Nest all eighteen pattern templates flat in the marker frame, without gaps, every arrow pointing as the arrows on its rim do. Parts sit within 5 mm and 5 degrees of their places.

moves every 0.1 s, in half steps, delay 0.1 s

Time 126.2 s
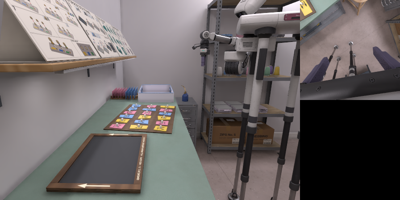C514 R607526638501600500535500594110e694491634

hold
B501502501
B504506505
B509513511
B514520517
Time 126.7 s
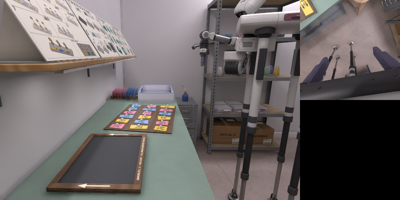C514 R605526637500600500534500594110e693491634

B518526521
B521531525
B523535529
B525538532
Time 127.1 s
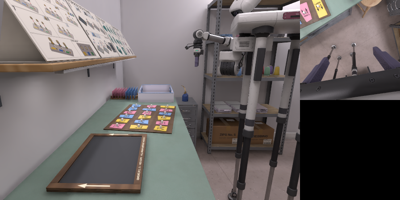C514 R585526620500600500527500596110e673491623

B527541534
B528543535
B529544536
B528543535
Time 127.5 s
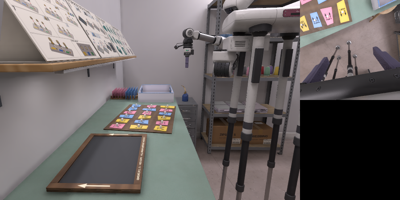C514 R561526595501600500517500599110e648491608

B527541534
B525538532
B523535529
B520531525
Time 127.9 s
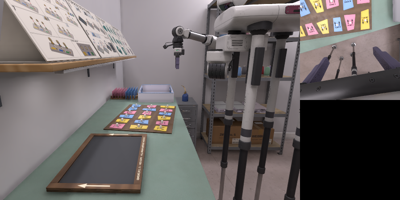C514 R542526571501600500507500600110e627491591

B517525521
B513519516
B509513511
B505506505
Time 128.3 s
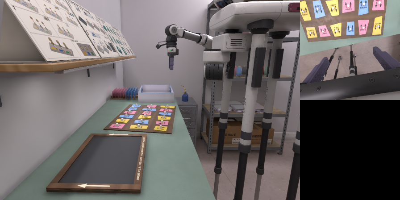C514 R532526557501600500502500600110e616491581

hold
hold
hold
hold
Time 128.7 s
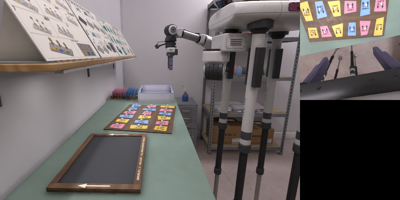C514 R532526557501600500502500600110e616491581

R498512500500494500460
R498528504500486500460
R495548505500472500460e497530512
R491564505500458500500e503520506
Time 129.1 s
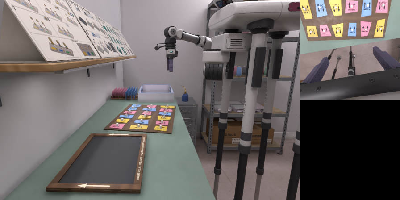C514 R532530557501600500495500600110e616493582

R489582507500446500500e501532510
R489594509500440500460e496558520
R489606511500438500460e491578523
R487612510502438502460e492584519
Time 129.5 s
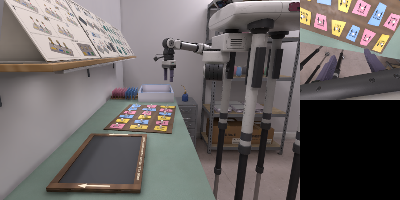C514 R530548558501600500457501590061e615501585

R487614510502438502472e492578513
R489614509500436500500e491572509
R489610509500436500500e491568507
R489602509502438500500
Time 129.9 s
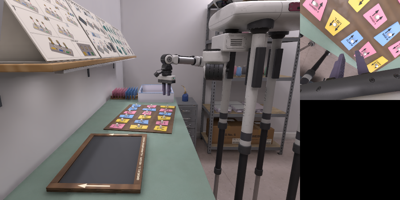C514 R527575560501600499417501556026e613522588

R491588509502444500500
R493572507500452500500
R495552505500466502500
R496532503502480502500
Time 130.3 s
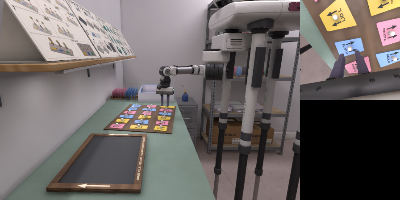C514 R525591562500600500403501525026e612530588

R498516504502492500500
R500508502500496500500
hold
hold
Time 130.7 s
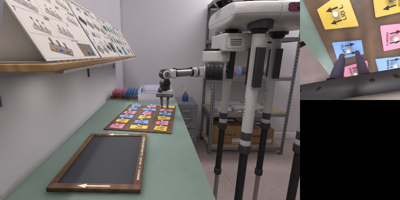C514 R525593562500600500402500520026e612532588

hold
R502508496e500496500
R505518495
R504528497
R502534498
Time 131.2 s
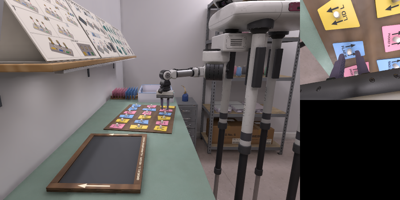C514 R525595561500600500402500520026e612532588

R500530500
R500520500
R500508500
hold
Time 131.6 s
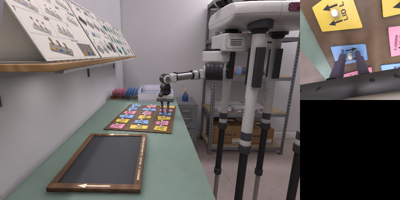C514 R525601561500600500402500520026e612535588

hold
R500500500500500500474
hold
hold
hold
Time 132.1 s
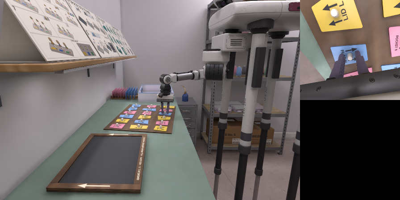C514 R525601561500600500402500520014e612535588

hold
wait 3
R500490500
R500480500
R498470498
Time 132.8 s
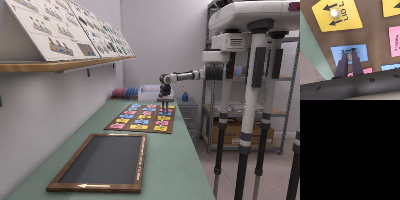C514 R525600561500600500402500520012e612534588

R493464493
R481464478
R468468462
R451474442500498500500
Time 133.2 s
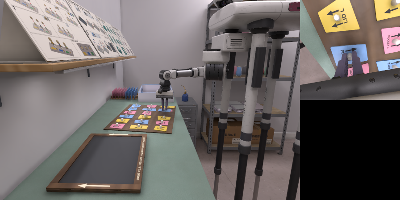C514 R524593559500600500402500520012e610532589

R438482426500496500500e397494518
R424488412500496500500e372498513
R417494403498496500500e355502501
R414498397498494500500e352506490
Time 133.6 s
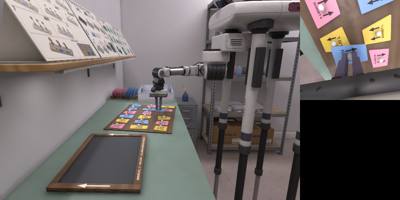C514 R509589542500600500402500518012e581531592

R412502395500494500500e352506478
R410504395500494502500e353508462
R410506395500494502500e359510449
R412506395500494502500e366506438
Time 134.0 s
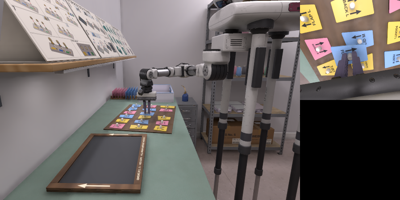C514 R491589520501600500401501514012e549532584

R412506393500494500500e374504428
R410506395498494502500e385506420
R410508395498494502500e394502413
R410506397500494502500
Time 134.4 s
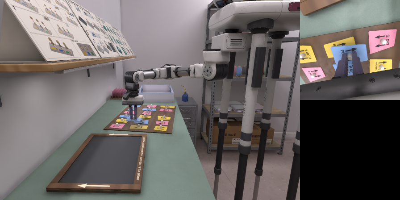C514 R472591498501600500400501509012e524533568

R412504397500494502500
R413504401500494502500
R418504408500494502500
R427502417e447492405
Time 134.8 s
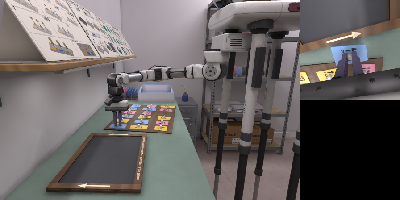C514 R454592476501600500400501505012e507533546

R438502430500498502500e460490417
R453500452500498502500
R469500470
R483500488
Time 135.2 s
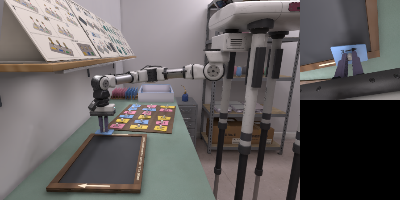C514 R443592462501600501400501503012e500532531

R493500495
hold
hold
hold
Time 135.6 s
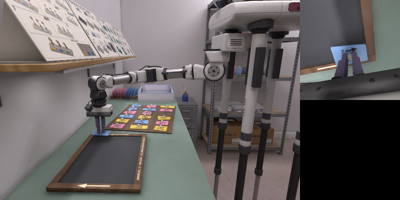C514 R442592461500600500400500503012e500532530

hold
hold
R500500502
hold
R500500502
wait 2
R498510500500498500500
R498520500
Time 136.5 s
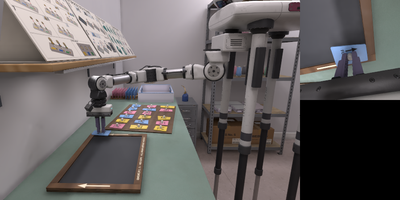C514 R442592461500600500400500503012e500532530

R498528500
R498528500
R500522500
R500516500
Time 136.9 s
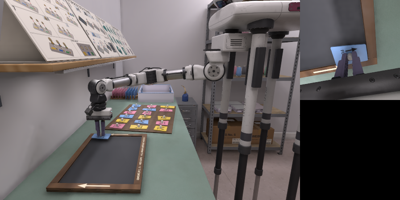C514 R441598461500600500400500503012e500535530

R498508502
R496504503
R495502505
R495502505
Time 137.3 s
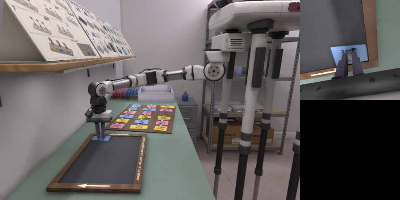C514 R441599462500600500400500502012e500536530

hold
hold
R498502502500500500514
hold
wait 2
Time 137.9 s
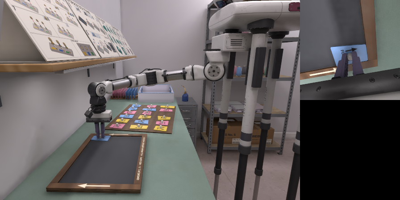C514 R440599462500600500400500502012e500536530

R500500502
hold
hold
hold
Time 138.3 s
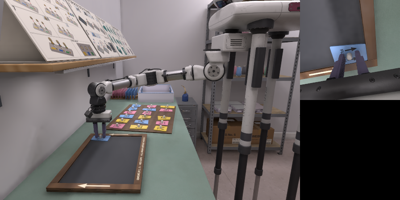C514 R440599462500600500400500502026e500536530

R500492500
R500482500
R500474502e500484504
R502470504e501480508
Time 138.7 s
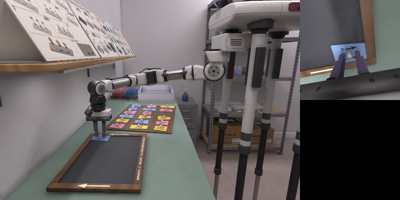C514 R440597462500600500400500502026e500535530

R504472517500506500500e504484517
R506478531500516500500e511492529
R510486548500530500500e517494544
R515494562500544500500e524500555
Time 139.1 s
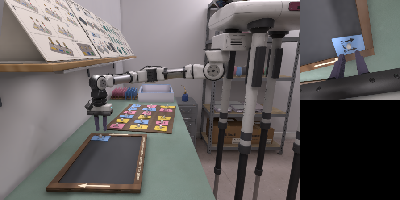C514 R442591468500600500401500514026e502532536

R517500577500562500500e531504564
R520502587498576500500e536508569
R521506597500588498500e544510572
R522506603500594498500e550512572
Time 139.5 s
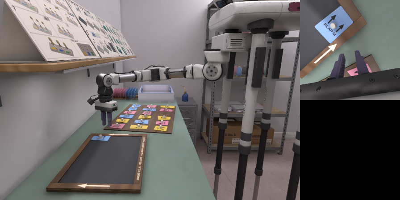C514 R445592486500600500422500562026e510533551

R525506610500598498500e554512571
R527506614500600500500e562514572
R526504618500600500500e563512566
R528504618500598498500e567510562
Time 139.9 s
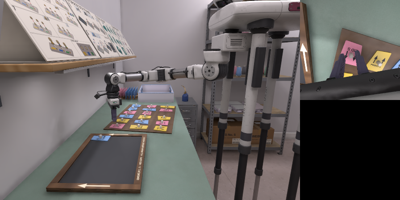C514 R450593510499600500482500598026e523536566

R528504618500598498500e568510556
R526502618500598500500e567510550
R526502616500600500500e565512544
R527502612500600498500e562510538
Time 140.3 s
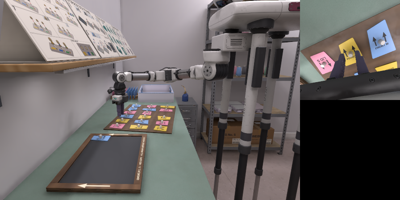C514 R456593535500600500551500586026e537538577

R525502608500598498500e555508531
R522502603500598500500e551508526
R521504593502592500500e544512519
R520504583502584500500e537512514
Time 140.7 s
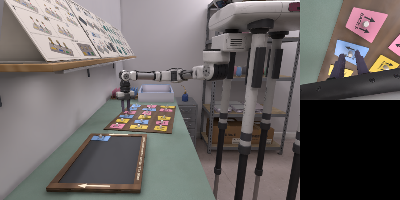C514 R461594556500600500595500532026e548541583

R518504573500570500500e529506512
R515504560500554500500e521504509
R509502541500534500500e513502506
R505502525500520500500
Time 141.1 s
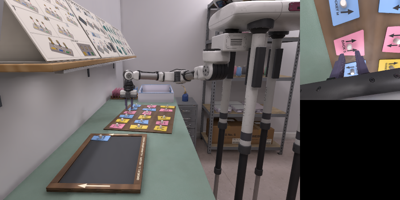C514 R464595569500600500600500491026e553542584

R503502512500510500500
R501502506
hold
hold
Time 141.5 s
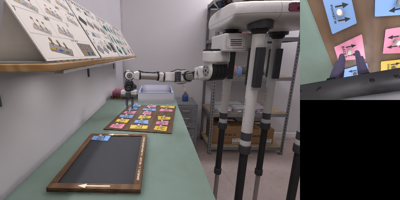C514 R464595571500600500599500487026e554542585

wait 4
R500498498500502500500
hold
R500500500
hold
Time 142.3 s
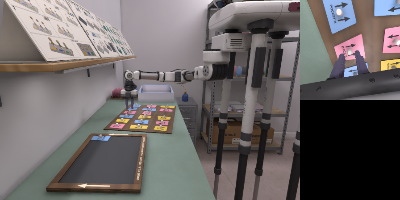C514 R464595571500600500599500486026e554542585

hold
R500508502
R500516502
R500524502502500498500
R500526500
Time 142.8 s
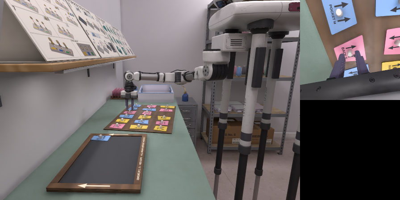C514 R464598571500600500599500486026e554543584

R500522500
R500514500
hold
R500502500
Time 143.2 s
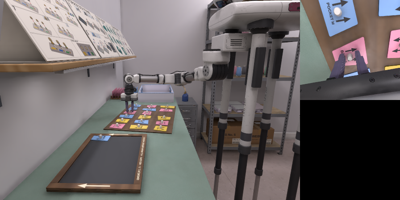C514 R464601571501600501599499486026e553545584

R500500500500500500474
hold
R500500500
hold
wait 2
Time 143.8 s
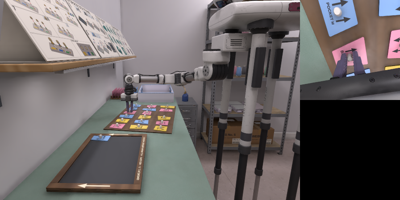C514 R464601571501600501599499486012e553545584

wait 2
R500490500
R500480500
R500470498e500482504
R499464494498498500500e498478504
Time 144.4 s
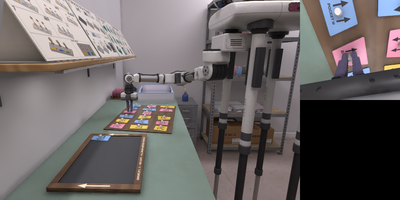C514 R464598571501600501599500486012e553543584

R496466481500492500500e492482501
R492472465500484500500e486484498
R489482444500472500500
R484488428500456500500
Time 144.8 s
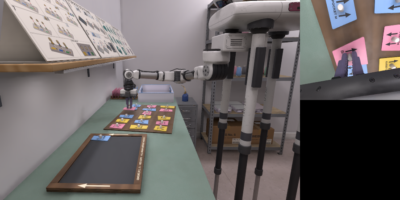C514 R463592566500600501600500494012e551540584

R482496413498438500500
R480500401498424500500e458492481
R479502389500414500500e447492473
R476502380500406500500e440492467
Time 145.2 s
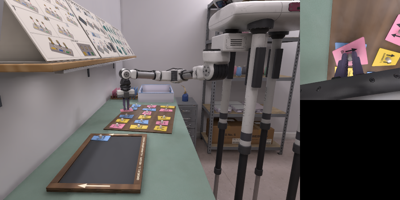C514 R459591547500600500591500541012e542539580

R475504374498402500500e434494460
R473504370498402500500e429492451
R474504366500402500500e426492443
R474502366500402500500e427490437
